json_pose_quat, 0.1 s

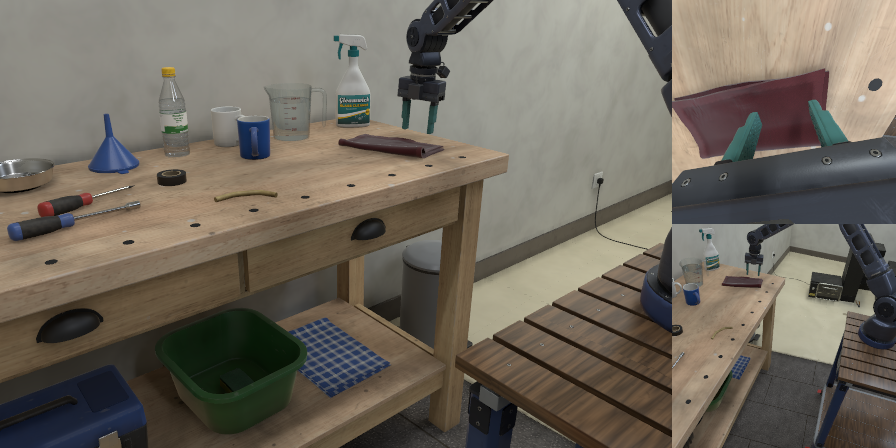R 946 -296 695, 5 2 -100, -95 -31 -5, 60. Camera -74 772 1021, 73 -57 -38, -62 -79 0
{"arm": {"position": [0.946, -0.296, 0.695], "rotation": [0.021, -0.810, 0.585, -0.015], "gripper": 0.060}}

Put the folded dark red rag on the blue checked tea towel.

{"arm": {"position": [0.899, -0.289, 0.693], "rotation": [0.032, -0.810, 0.585, -0.023]}}
